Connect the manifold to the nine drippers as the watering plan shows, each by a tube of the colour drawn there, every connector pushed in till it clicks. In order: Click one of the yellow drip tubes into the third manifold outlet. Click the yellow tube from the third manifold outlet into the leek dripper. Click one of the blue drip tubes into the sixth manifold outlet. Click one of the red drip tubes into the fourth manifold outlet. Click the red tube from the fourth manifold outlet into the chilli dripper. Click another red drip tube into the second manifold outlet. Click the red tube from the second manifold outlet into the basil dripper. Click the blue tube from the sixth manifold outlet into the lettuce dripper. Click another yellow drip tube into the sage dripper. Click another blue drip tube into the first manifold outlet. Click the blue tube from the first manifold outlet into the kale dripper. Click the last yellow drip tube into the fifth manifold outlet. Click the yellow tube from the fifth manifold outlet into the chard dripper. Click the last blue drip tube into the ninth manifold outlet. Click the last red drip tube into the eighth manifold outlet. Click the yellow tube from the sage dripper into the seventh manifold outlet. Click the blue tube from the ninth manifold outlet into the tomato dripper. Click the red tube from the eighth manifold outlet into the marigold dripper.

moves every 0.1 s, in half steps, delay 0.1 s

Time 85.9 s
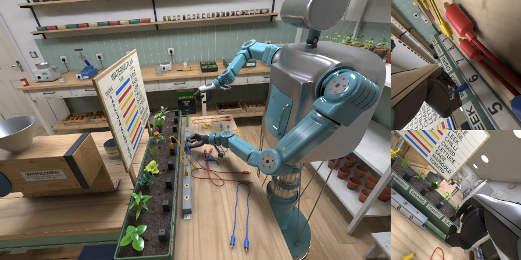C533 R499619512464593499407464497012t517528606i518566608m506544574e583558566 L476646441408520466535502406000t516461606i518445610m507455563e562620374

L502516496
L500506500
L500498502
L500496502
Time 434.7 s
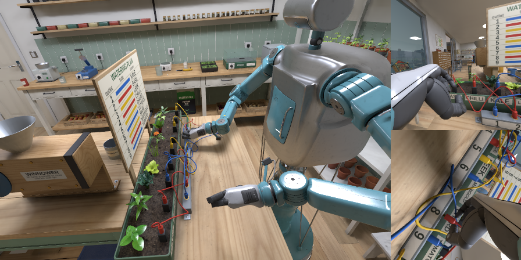C533 R476646473433524570428501431011t517530606i517566608m506544574e559612517 L505621340435565541574541553012t517472606i517434608m506456574e614582296

Ri500498500
Ri500498500
hold
Ri500499500
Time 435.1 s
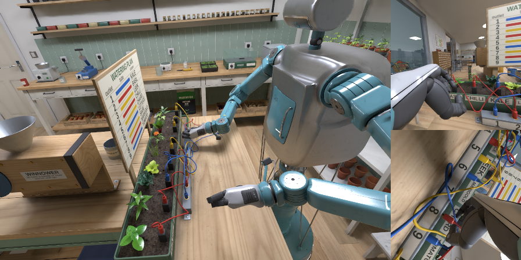C533 R476645473433524570428501431010t517529606i517565608m506543574e558612517 L505620340435565541574541553012t517472606i517434608m506456574e614582296

hold
R500500498
hold
hold
hold
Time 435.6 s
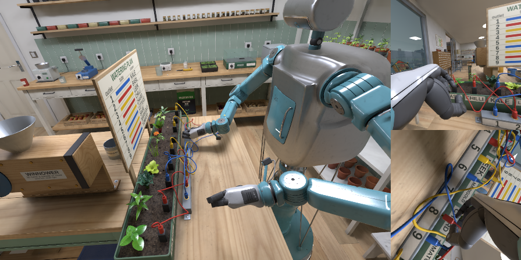C533 R476645473433524570428501431009t517529606i518565608m506543574e558612517 L505621340435565541574541553012t517472606i517434608m506456574e614582296

R498500502t500502500i500499500
Rt501504499i501496499m500500499
Rt500502500i500498500m499500500
Rt500503500i500495500m500500501
Rm500500501
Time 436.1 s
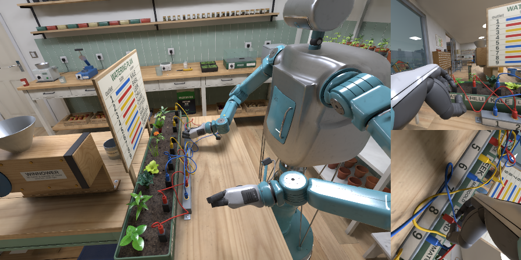C533 R475645473433524570428501431005t518532606i518562607m506543574e558612517 L505621340435565541574541553012t517472606i517434608m506456574e614582296

Rt500503500i501495500
Rt500503500i501495500
Rt500498500i501495500
R500500500i500495500
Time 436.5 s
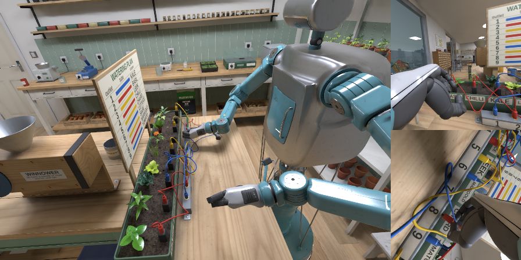C533 R475645473433524570428501431001t517534607i519557608m506543575e558612517 L506620340435565541574541553012t517472606i517434608m506456574e614582296

Ri500494499
Ri500494499
Ri501494498
Rt500502499i500498498
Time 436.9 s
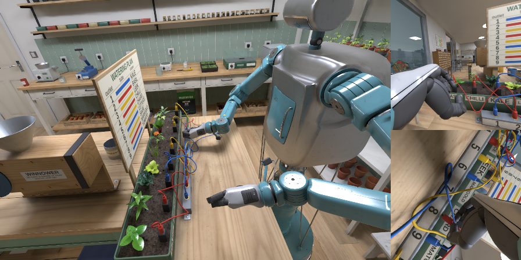C533 R475645473433524570428501431002t517531607i519553609m506543575e558612517 L505621340435565541574541553012t517472606i517434608m506456574e614582296

Rt501509496i502492494m500500498
Rt502515493i503486490m500500497
Rt503518490i504482487m500500497
Rt502518490m500500497
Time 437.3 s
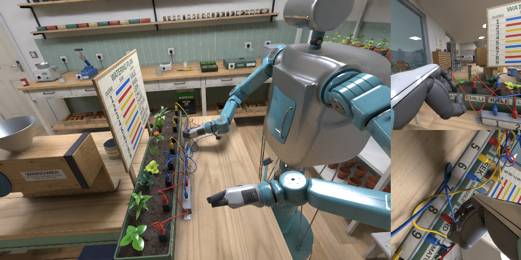C533 R475645473433524570428501431000t517534607i520553609m506543572e558612517 L506620340435565541574541553012t517472606i517434608m506456574e614582296

Rm500500497
Rt503518489i504482486m500500497
Rm500500497
Rt503518489m500500497
